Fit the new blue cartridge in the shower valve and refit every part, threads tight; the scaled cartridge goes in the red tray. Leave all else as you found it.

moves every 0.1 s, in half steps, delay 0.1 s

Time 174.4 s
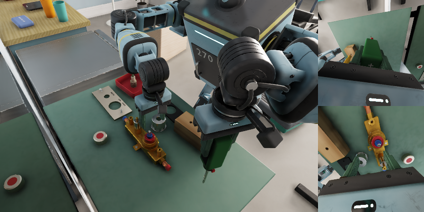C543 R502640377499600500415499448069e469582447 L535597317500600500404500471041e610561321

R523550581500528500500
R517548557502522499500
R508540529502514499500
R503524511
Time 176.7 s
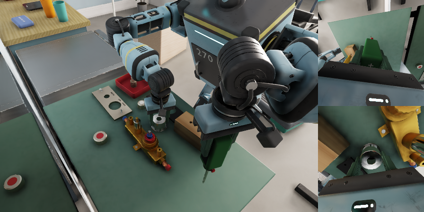C543 R507662395500600500405500468056e462593457 L535597317500600500404500471041e610561321

hold
R500500500
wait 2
R500480500500498500500e500482500
R501456498500494500500e498468499
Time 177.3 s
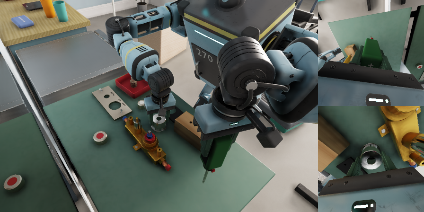C543 R507661395500600500405500468056e462592457 L535597317500600500404500471041e610561321

R498432491500488500500
R497420482500484500500
R491414466500482500500
R488422455501480498500
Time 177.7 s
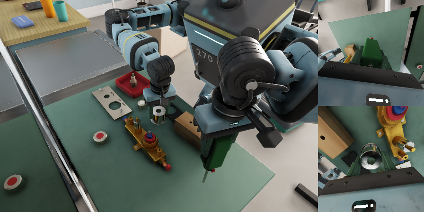C543 R506646392500600500409500459056e462585456 L535597317500600500404500471041e610561321

R482434439500480500500
R479446426500480500500
R479464419500482500500
R476480421500482500500
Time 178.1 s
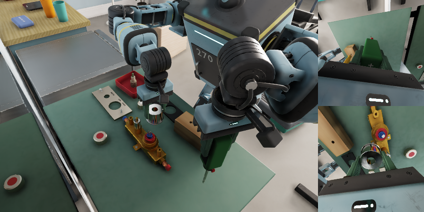C543 R502633378500600500416501446056e468578449 L535597317500600500404500471041e610561321

R480494436499486502500
R487504457498490501500
R493506479
hold
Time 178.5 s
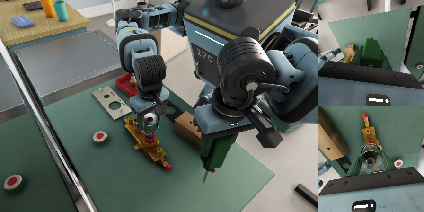C543 R499632366500600500422500438056e476578440 L535597317500600500404500471041e610561321

hold
hold
R500514500
R500528500
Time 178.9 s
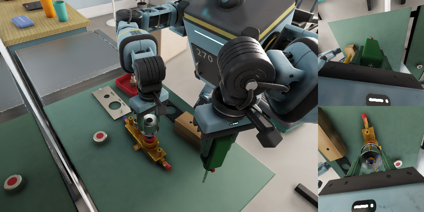C543 R499633365500600500422500438056e476579439 L535597317500600500404500471041e610561321

R499534502
R499536502
R500538500
R500538500
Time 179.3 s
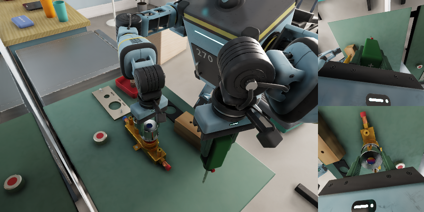C543 R499641365500600500422500438056e476583439 L535597317500600500404500471041e610561321

R500536500
R500536500
R500534500
R499528502
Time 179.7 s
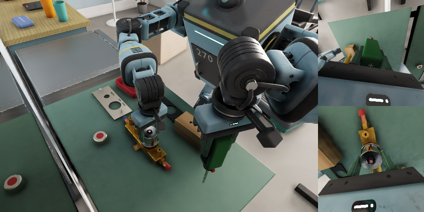C543 R499649365500600500422500438056e476587439 L535597317500600500404500471041e610561321

R500516500
hold
hold
hold
R500500500
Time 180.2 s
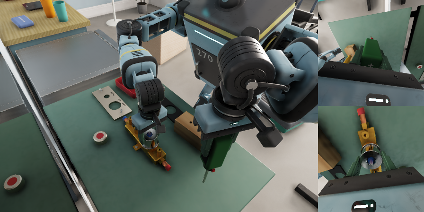C543 R499651365500600500422500438056e476589439 L535597317500600500404500471041e610561321

hold
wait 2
R500500500500500500516
hold
hold
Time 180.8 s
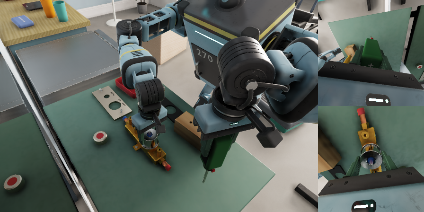C543 R499651365500600500422500438066e476589439 L535597317500600500404500471041e610561321

hold
R500492500
R499476502
R501456502
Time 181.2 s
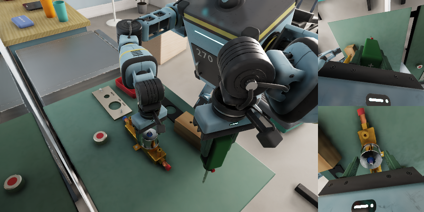C543 R499650365500600500422500438072e476588439 L535597317500600500404500471041e610561321

R501442502
R504444509502500501503
R508470531
R516494554500500500504
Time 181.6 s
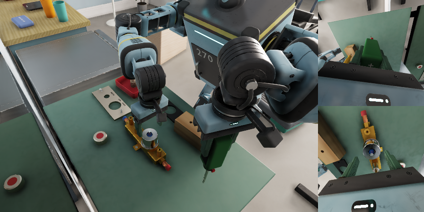C543 R499639367499600500422500438075e475582440 L535597317500600500404500471041e610561321

R520512576
R523520589501500498504
R524528594
R526530594500500500504
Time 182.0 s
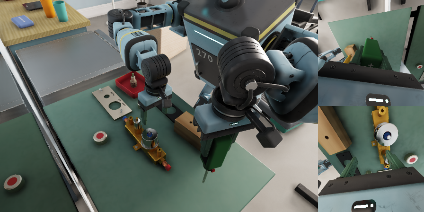C543 R503641384500600500422500438082e467582450 L535597317500600500404500471041e610561321

R526532592
R524534592
R524534592
R524534592e481512545
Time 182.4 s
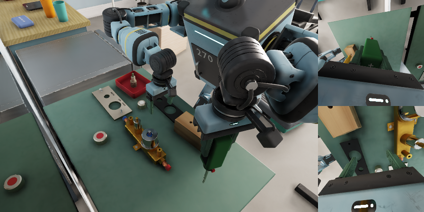C543 R509649405500600499422499438086e459586462 L535597317500600500404500471041e610561321

R523536589
R522534579502500501503
R517528559
R511520536
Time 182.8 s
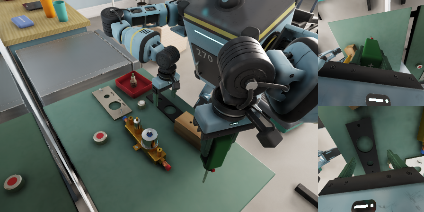C543 R514656423499600500422500438089e455589472 L535597317500600500404500471041e610561321

R504510516
hold
hold
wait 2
R499520502
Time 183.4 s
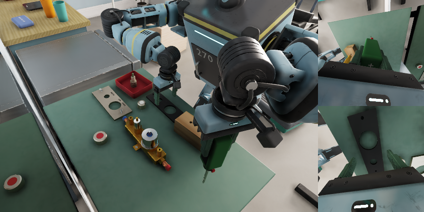C543 R514658426500600500422500438089e455591474 L535597317500600500404500471041e610561321

R499540502
R499548502
R500542500
R500524500
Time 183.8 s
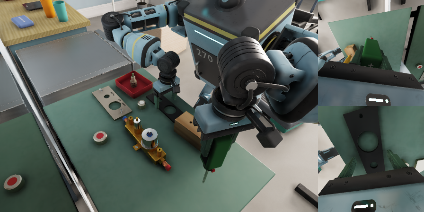C543 R514665427500600500422500438089e455596474 L535597317500600500404500471041e610561321

hold
R500500500
R500500500500500500478
hold
